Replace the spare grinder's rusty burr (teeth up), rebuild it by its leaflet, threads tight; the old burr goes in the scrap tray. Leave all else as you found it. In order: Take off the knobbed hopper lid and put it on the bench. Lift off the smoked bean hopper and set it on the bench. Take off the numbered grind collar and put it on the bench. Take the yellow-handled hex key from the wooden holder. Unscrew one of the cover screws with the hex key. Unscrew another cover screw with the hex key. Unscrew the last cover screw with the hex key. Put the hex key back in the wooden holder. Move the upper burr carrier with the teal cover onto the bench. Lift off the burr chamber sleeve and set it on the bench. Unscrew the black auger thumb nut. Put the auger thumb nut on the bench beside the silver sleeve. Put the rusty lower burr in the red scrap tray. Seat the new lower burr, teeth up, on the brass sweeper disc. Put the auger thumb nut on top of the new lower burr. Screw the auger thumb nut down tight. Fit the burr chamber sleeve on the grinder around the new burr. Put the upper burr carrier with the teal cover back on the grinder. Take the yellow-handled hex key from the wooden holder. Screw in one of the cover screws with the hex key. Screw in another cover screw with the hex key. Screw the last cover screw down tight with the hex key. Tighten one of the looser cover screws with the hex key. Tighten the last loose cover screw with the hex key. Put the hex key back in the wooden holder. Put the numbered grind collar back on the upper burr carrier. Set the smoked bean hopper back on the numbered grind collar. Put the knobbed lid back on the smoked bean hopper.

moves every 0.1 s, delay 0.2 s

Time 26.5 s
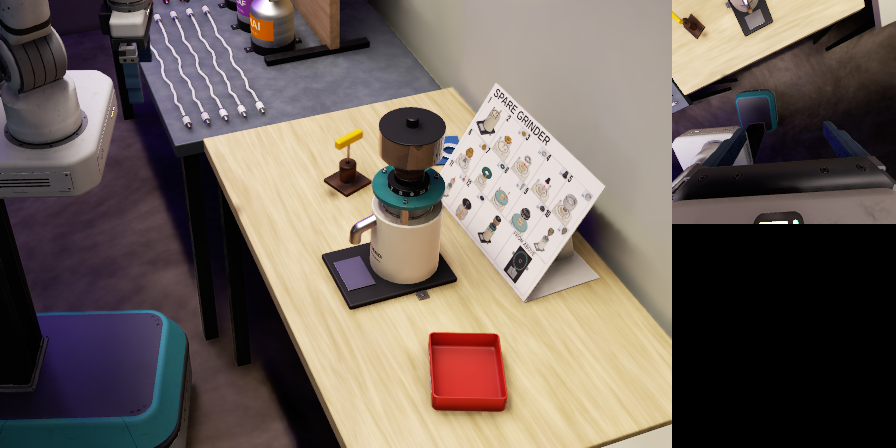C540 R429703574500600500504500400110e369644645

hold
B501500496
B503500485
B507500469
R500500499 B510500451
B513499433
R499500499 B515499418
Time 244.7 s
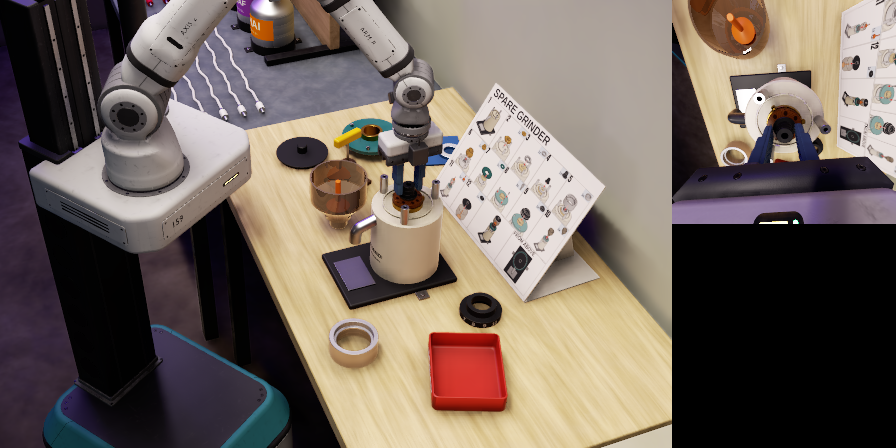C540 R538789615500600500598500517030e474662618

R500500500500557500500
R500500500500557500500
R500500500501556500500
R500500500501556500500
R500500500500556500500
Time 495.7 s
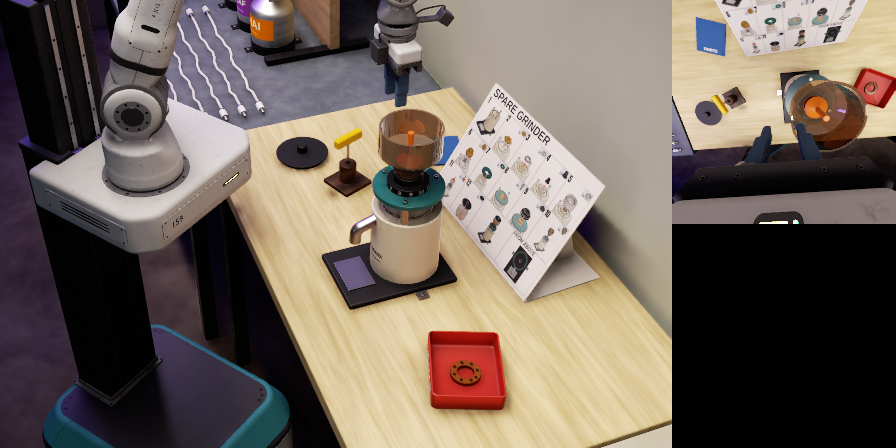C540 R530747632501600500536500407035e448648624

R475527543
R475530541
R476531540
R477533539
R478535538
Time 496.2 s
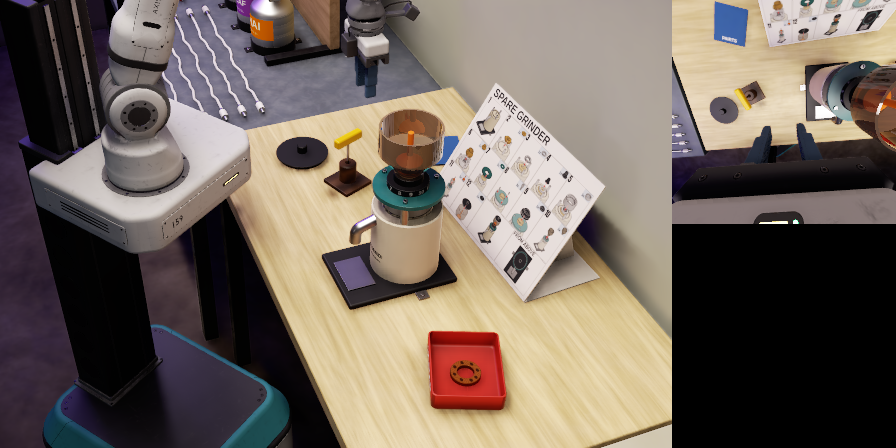C540 R517759655500600500536500407035e444647630

R478535537
R478536537
R478537536
R479537535
R479537535
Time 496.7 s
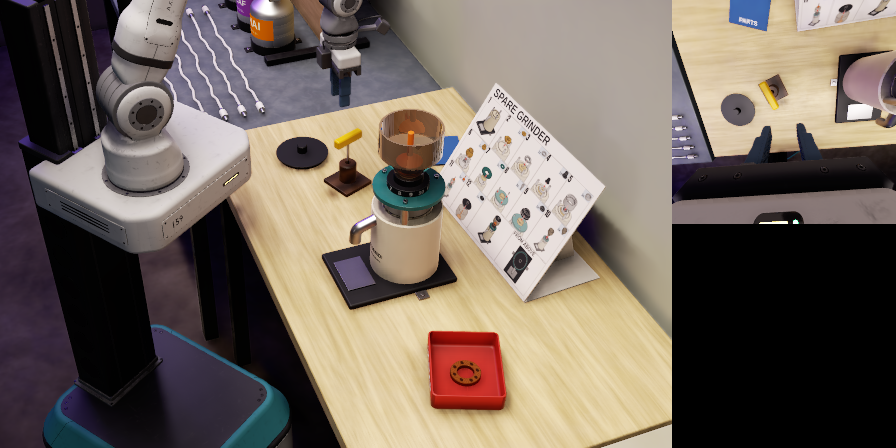C540 R505778675500600500536500407035e450651641

R479538535
R480540534
R481540533
R481541532
R481542531
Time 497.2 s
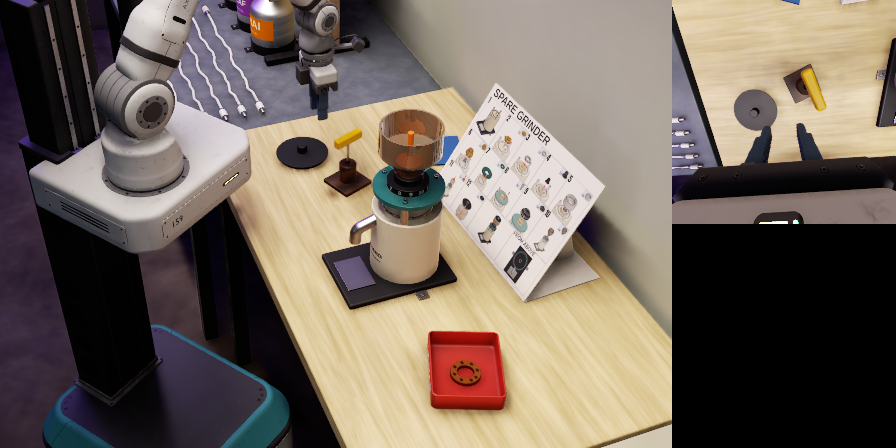C540 R493801695500600500536499407035e458663663

R483542528
R487540524
R491532515
R495522508
R498510503
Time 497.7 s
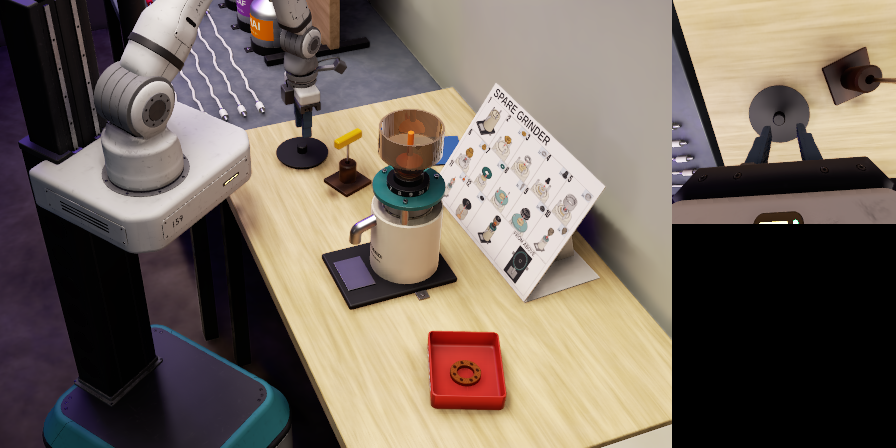C540 R485823709500600499536499407035e462678681

R499503501
hold
hold
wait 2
R500506499
R500513499
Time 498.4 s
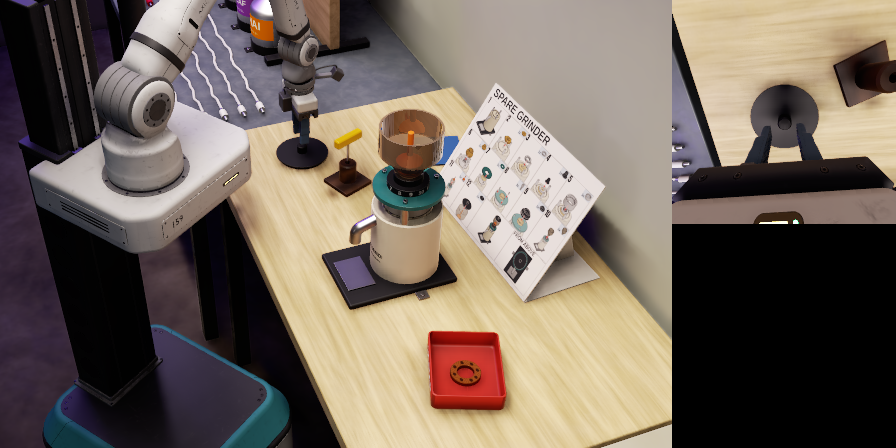C540 R484825710500600500536500407035e463680683

R500516499
R500516499
R500513499
R500509500
R500504500
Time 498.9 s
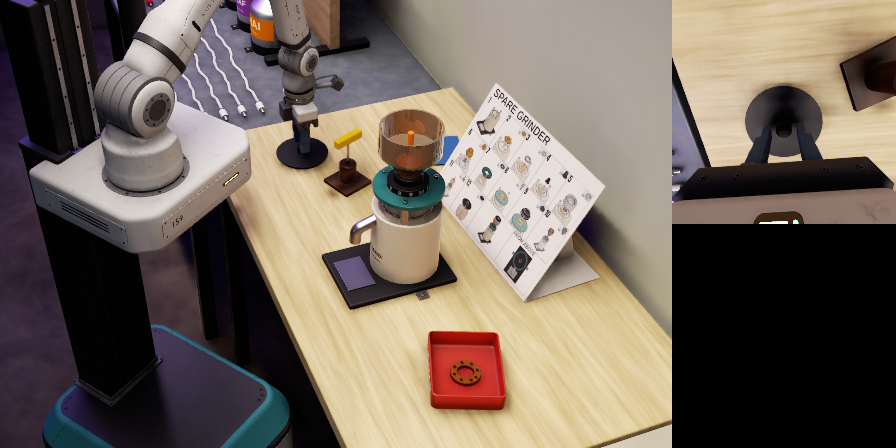C540 R484833709500600500536500407035e466686686

hold
hold
R500500500500500500483
hold
hold
hold
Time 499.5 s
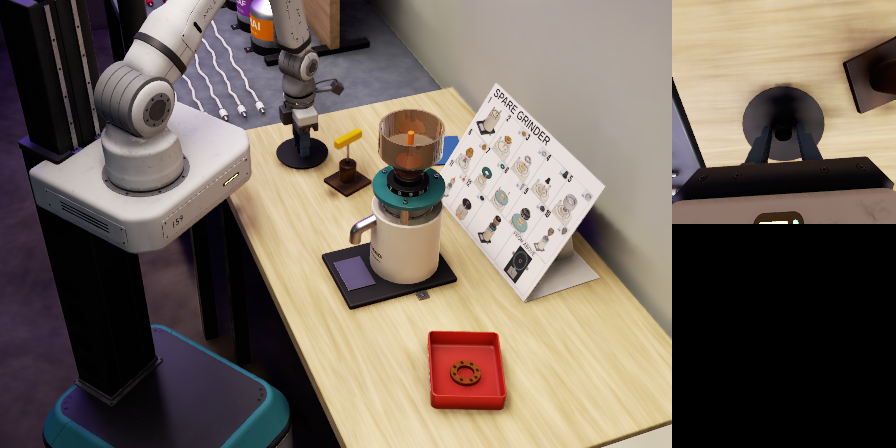C540 R484834709500600500536500407032e466687686

hold
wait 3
R500494500
R500486500
R500476499
R501466498
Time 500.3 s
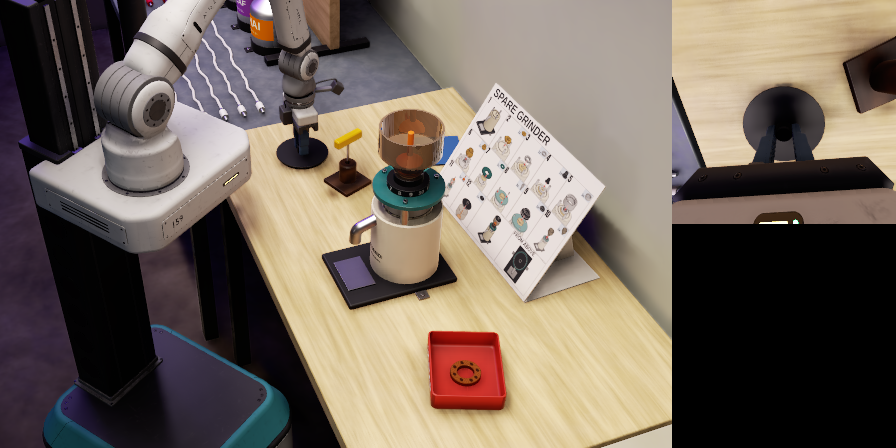C540 R484833709500600500536500407022e466687686

R503456495
R505450491
R507449487
R510449484
R511451480
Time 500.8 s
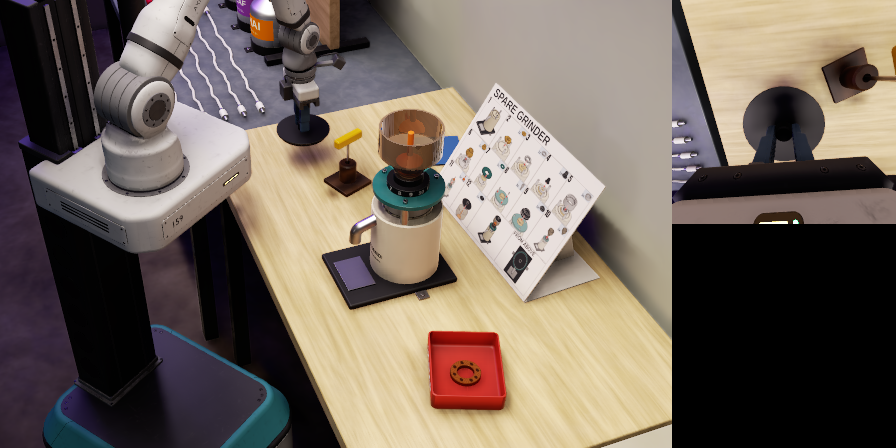C540 R486811706500600500536500407022e458668672

R513453477
R515455474
R516456472
R517458470
R518461468
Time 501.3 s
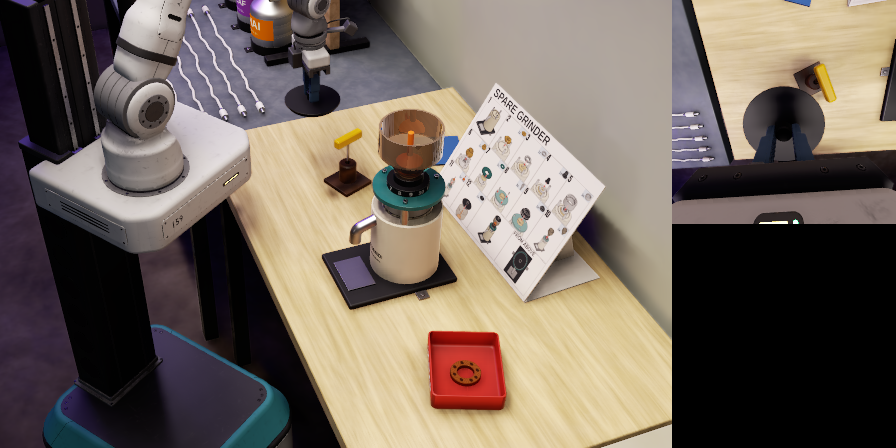C540 R492788696500600500536500407022e451656656

R519463466
R520464464
R521466463
R522468462
R523471461
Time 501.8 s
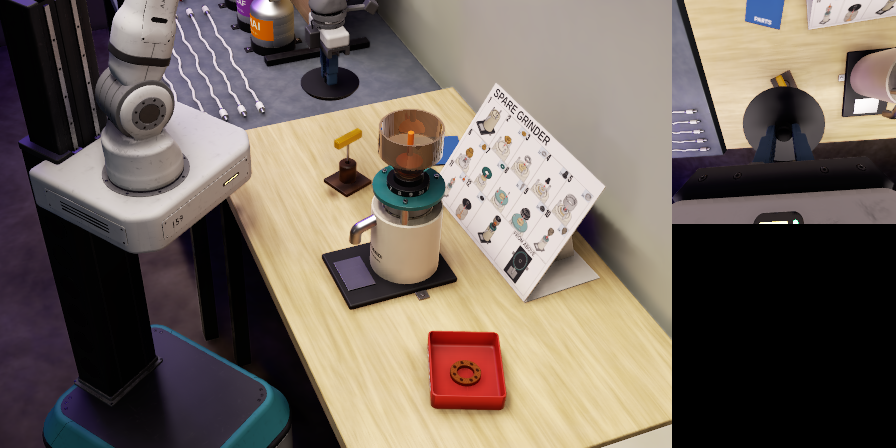C540 R501767678500600501536501407022e442648639

R523472459
R524474458
R524475458
R525478457
R525480456
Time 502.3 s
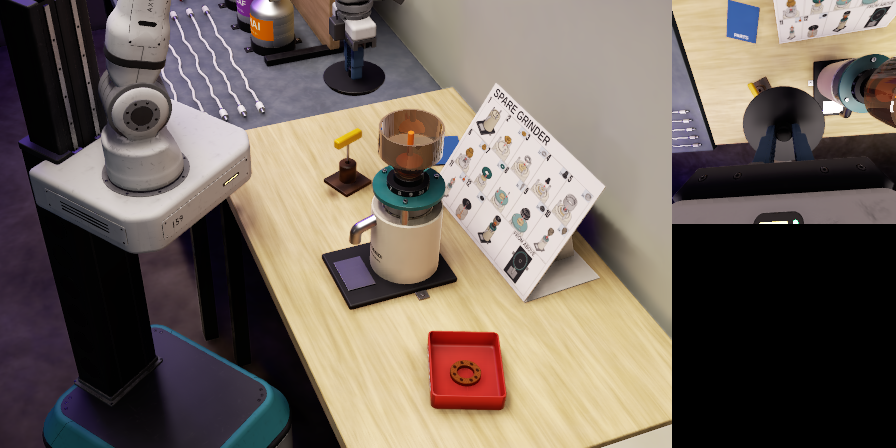C540 R515750655500600501536501407022e438645628

R526483455
R526486455
R526490454
R526496454
R523507459
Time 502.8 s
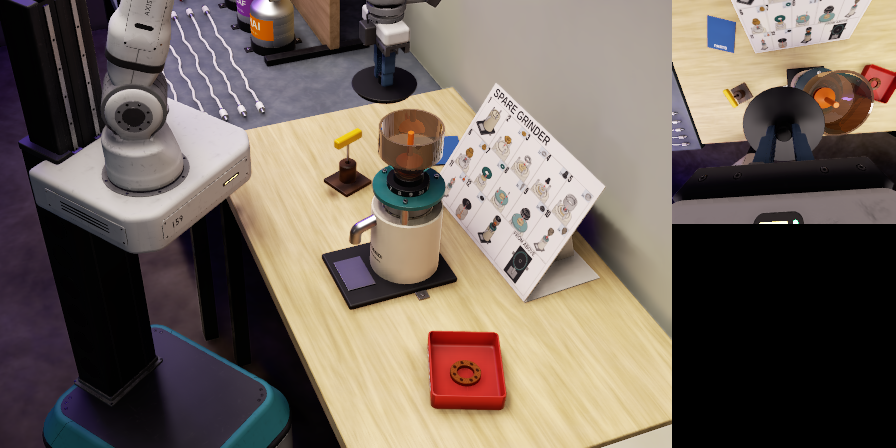C540 R527741633500600501536501407022e442646624

R518516467
R510519481
R504516493
R500510500
hold
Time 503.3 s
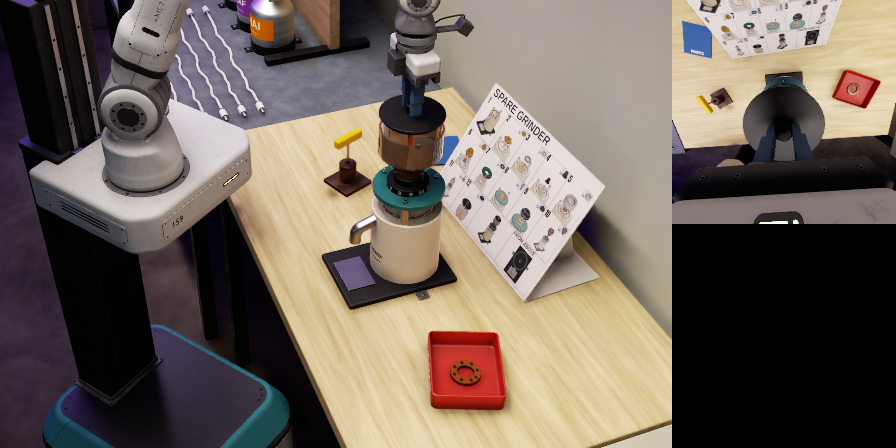C540 R538745614500600501536501407022e452650619

hold
hold
R500500500
R500503500
R499504501
R499505501
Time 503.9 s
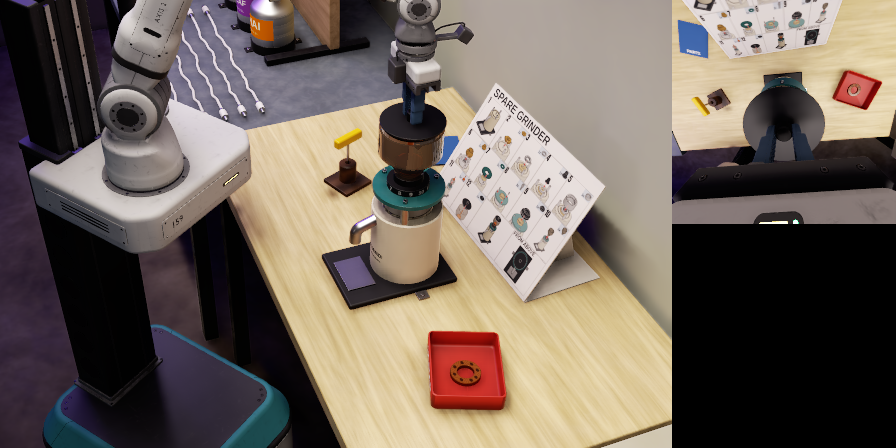C540 R538748614500600500536500407022e454650619

R500505500
R500505500
R500503500
hold
hold
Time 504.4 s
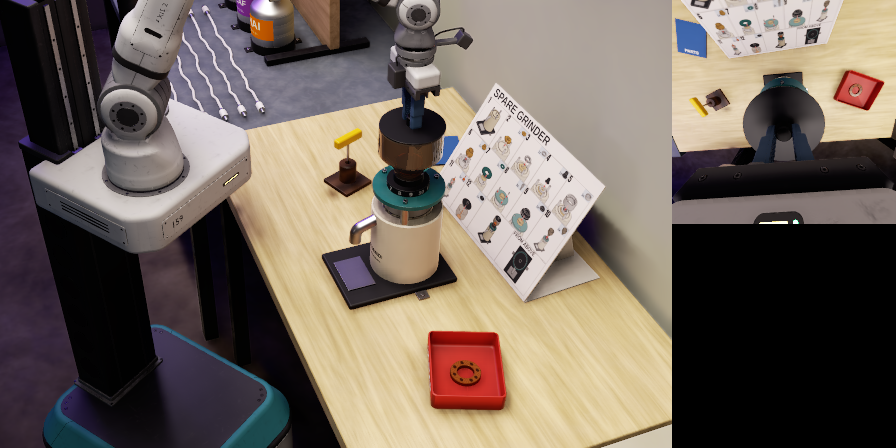C540 R538750615500600500536500407022e455651619

R500500500499500500513
hold
hold
hold
hold
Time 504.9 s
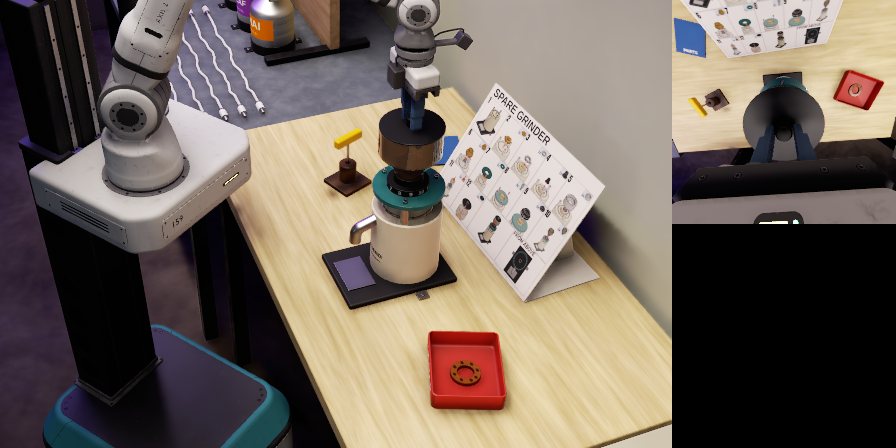C540 R538751615500600500536500407035e455651619

hold
R500500500
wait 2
R500490500
R499479499
R492467497
R483461494
